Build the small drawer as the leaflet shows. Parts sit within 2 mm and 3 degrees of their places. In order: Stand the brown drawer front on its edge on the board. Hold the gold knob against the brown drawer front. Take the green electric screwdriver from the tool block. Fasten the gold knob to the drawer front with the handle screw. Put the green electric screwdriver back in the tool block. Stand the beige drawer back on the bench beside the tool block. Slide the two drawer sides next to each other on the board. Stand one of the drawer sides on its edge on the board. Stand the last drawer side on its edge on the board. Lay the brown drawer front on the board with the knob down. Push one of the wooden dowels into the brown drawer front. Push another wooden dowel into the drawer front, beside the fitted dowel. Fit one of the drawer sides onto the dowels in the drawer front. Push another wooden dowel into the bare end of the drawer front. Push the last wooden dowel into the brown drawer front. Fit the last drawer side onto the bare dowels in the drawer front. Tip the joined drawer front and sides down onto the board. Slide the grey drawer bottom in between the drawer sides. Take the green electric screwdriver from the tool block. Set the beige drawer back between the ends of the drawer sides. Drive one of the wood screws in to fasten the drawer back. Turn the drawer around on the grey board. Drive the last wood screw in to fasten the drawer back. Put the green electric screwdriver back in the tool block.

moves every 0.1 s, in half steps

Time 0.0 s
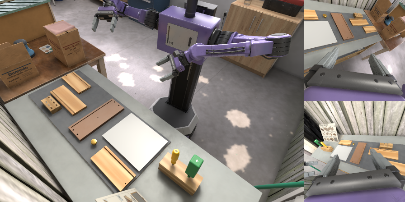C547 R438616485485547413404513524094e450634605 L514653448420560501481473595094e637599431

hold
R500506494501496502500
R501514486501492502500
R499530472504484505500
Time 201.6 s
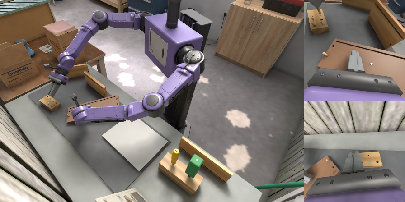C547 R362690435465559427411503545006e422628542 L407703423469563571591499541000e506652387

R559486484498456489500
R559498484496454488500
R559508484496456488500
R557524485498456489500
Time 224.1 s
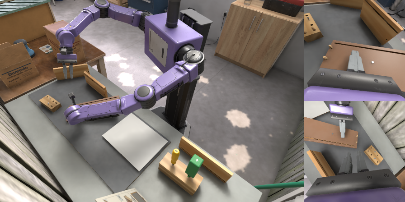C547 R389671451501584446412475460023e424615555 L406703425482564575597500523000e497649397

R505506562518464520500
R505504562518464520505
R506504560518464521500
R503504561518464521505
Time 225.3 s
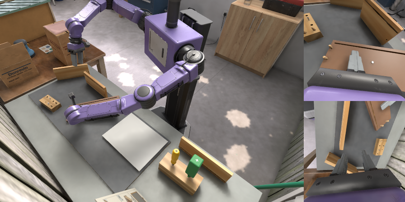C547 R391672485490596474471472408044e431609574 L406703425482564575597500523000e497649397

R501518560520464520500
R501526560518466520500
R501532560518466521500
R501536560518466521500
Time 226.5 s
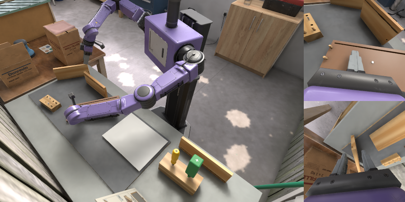C547 R393687513467594489530500405044e442616594 L406703425482564575597500523000e497649397

R500502500
hold
hold
R494508498
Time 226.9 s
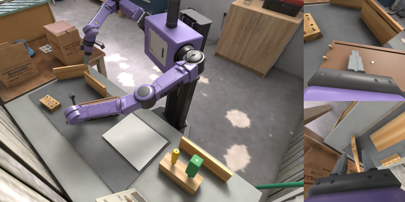C547 R393687513467594490530500405044e442616594 L406703425482564575597500523000e497649397

R489518496
R483534494
R479544492500502500500
R479552492
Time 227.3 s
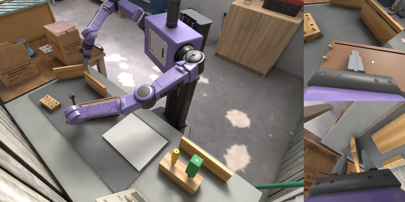C547 R390692512467594490530500405044e440616591 L406703425482564575597500523000e497649397

R479554492
R481552493
R482546496
R486536497
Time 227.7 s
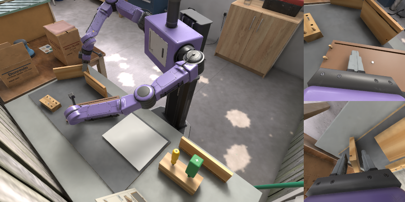C547 R387701511467594490529500404044e436617586 L406703425482564575597500523000e497649397

R491526497
R493514497
hold
hold
hold
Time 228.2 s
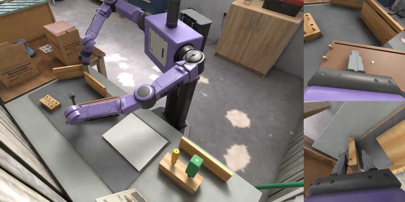C547 R386704510467594490529500404044e435617585 L406703425482564575597500523000e497649397

R500500500500500500460
R500502500500500500460
R500502500501500498468
R498502499
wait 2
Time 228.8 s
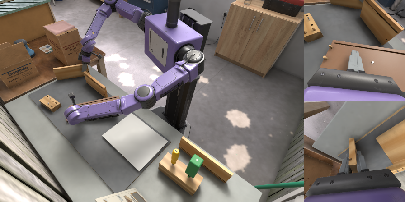C547 R386704510467594490530500404019e435617585 L406703425482564575597500523000e497649397

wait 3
L498510499
L498512499
hold
hold
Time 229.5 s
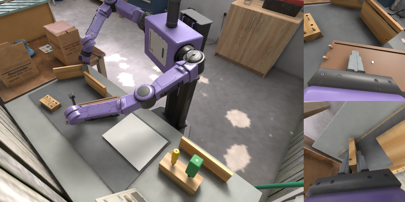C547 R386704510467594490530500404019e435617585 L406703425482564575597500523000e496649398

hold
hold
hold
R499492497
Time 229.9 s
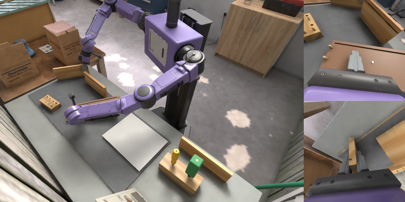C547 R386704510467594490530500404019e435617585 L406703425482563575597500523000e496650398

R499478497
R498456495499502497500
R497438490497504497500
R498420478493510491500
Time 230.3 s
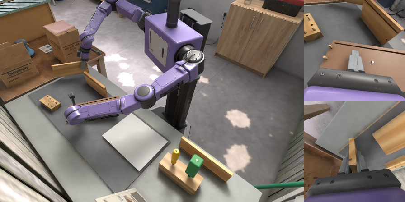C547 R386696509469595489528498404019e436615586 L406703425482563575597500523000e496650398

R496408464491516484500
R495402451488522476500
R493398444486526474500
R493396440485528471500
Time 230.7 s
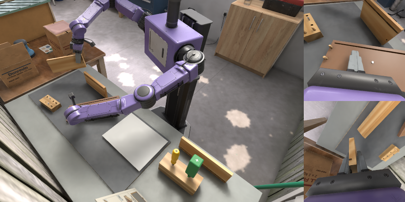C547 R385678501482597486512488402019e435609582 L406703425482563575597500523000e496650398

R493398438483528470500
R493402438483528470500
R493412438483528470500
R493432438483528470500
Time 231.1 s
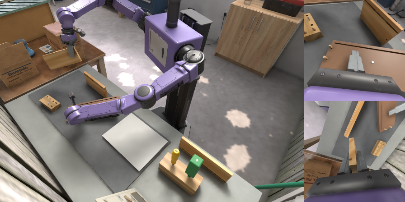C547 R385660490498597478491478403019e433603572 L406703425482563575597500523000e496650398

R493454438483528470500
R493476438483528470500
R493490440483528470500
R491498439485528471500
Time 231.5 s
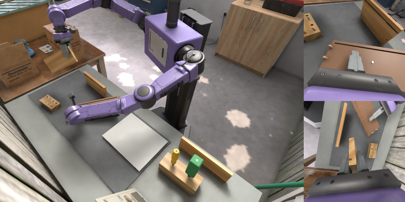C547 R384655480511594468472472408019e430603563 L406703425482563575597500523000e496650398

R491498437485528471500
R491498437485528471500
R491498437483528470500
R489498438483528470500
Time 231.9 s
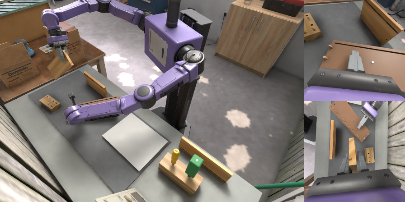C547 R383655467523586455448472419019e426607555 L406703425482563575597500523000e496649398

R489498438483528470500
R490498436483528470500
R490496436483530470500
R490496436485530471500
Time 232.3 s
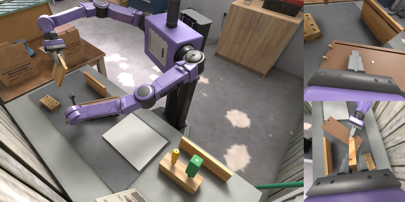C547 R381654456530576442429476433019e424612548 L406703425482563575597500523000e496649398

R489496438485528471500
R489496438485528471500
R487496438484528468500
R487496438484530468500
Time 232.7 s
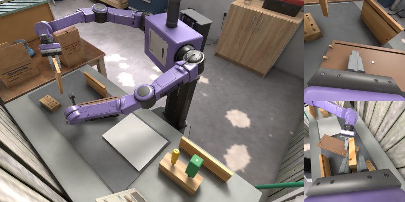C547 R380653444532563429415486449019e423617541 L406703425482563575597500523000e496649398

R486496439484530468500
R486496439485528471500
R484496439485528471500
R485496437483528470500
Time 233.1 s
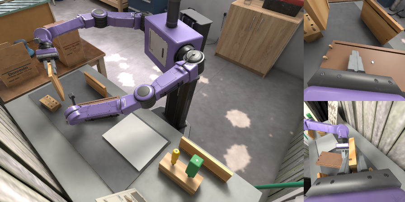C547 R377652433529550418406500466019e423622535 L406703425482563575597500523000e496649398

R485496437484530468500
R486498441485528471500
R488502446486526474500
R492514459489520479500
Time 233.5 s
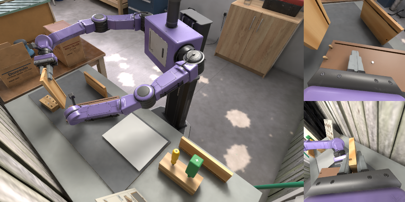C547 R375652424523538411403513480019e424628530 L406703425482563575597500523000e496649398

R496524471493514485500
R499528485496508492500
R500526494
hold
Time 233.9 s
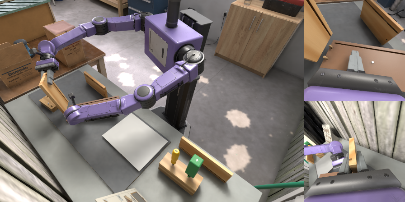C547 R375657420520534408403519486019e424631530 L406703425482563575597500523000e496649398

hold
R498502499
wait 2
R500504500
R500508500501500498500
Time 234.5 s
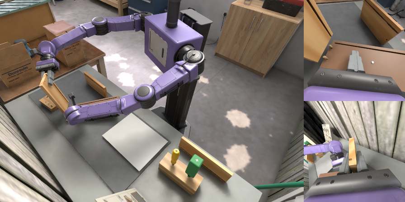C547 R376657420520534408403519486019e424632530 L406703425482563575597500523000e496649398

R502514501e499516504
R502520501e502522507
R502522501
R502518501
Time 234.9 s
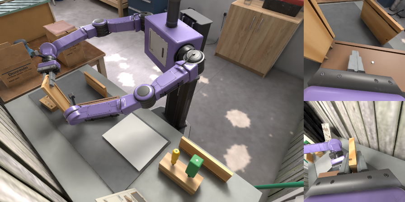C547 R376660421520534408403520486019e424635531 L406703425482563575597500523000e496649398

R503516499
R503516499 L499514502
R501514498
R501514498501500498500
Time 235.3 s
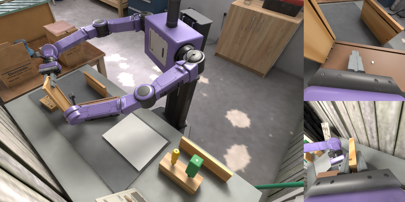C547 R377662421519534408403519486019e424636531 L406703425482564575597500523000e496649398

R501516498 L499512502
R501516498
L499514502
hold
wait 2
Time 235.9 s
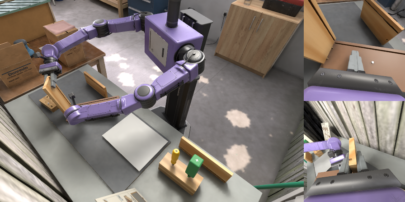C547 R377662421519533408403519486019e424636532 L406703425481564575597501523000e496649398

L498498499
L497488501
L496458500500498500500
L492424499502496501500
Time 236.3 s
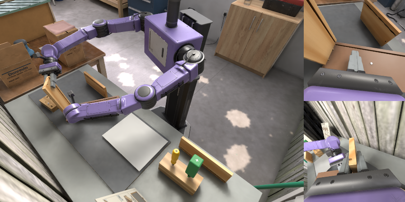C547 R377662421520534408403520486019e424636532 L406699425481564575597501524000e497648396

L487396495502492501500
R501514498 L481382495503488499500
L479374494503486499500
L476370495504486500500
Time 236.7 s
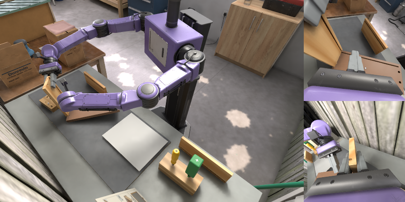C547 R377662421519534408403519486019e424636532 L403677424476563574595500531000e499640390

L477370494504486500500
L477372494504484500500
L473382492504482500500
L467396490504478500500
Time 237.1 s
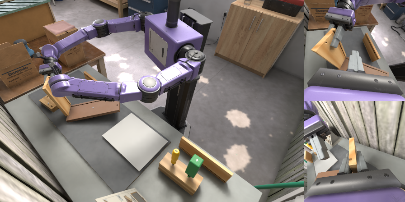C547 R377662421519534408403519487019e424636532 L399654423468561572591499541000e499630389

L457426488506474500500
L450454486509466499500
L442480483509460499500
L439492481509456499500
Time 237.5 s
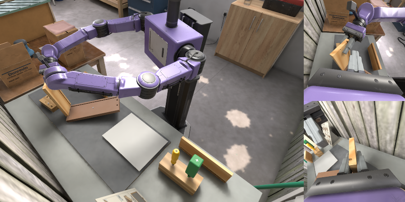C547 R377662421519534408403519487019e424636532 L391645421456559568582496557000e498626391

L435500480509456499500
L435502480511456500500
L437502479510456502500
L441506480508458501500
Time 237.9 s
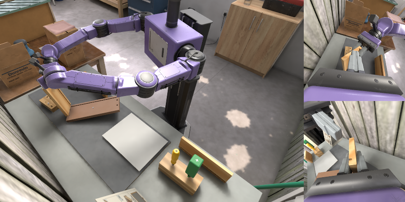C547 R377662421519534408403519487019e424636532 L378645417437555555561491579000e496627393

L453512483506464500500
L464522487504472500500
L482528491
L493528495502492501500
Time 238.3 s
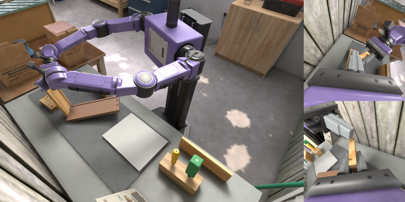C547 R377662421519534408403519487019e424636532 L373648416429553546548489587000e495628395

L499520497
hold
L499506497
hold
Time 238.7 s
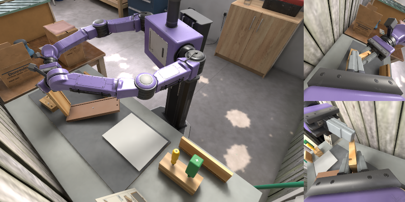C547 R377662421519534408403519487019e424636532 L373650415428553546547489587000e496630393

hold
L498502499
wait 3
L496504499
hold
hold
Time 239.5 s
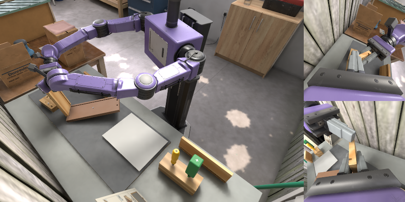C547 R377662421519534408403519487019e424636532 L373650415428553546547489587000e496630394

hold
R501514498 L499504497
R501516498 L499506497
R501518498 L499510497
R501522498 L501514498
R503524499 L501518498
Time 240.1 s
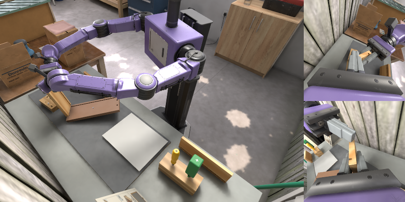C547 R377663421519533408403519487019e424636532 L373650415428552546547489587000e496630393

R503528499 L501522496
R501530498 L501526496
R501532498 L501530498
R501534496 L499534497
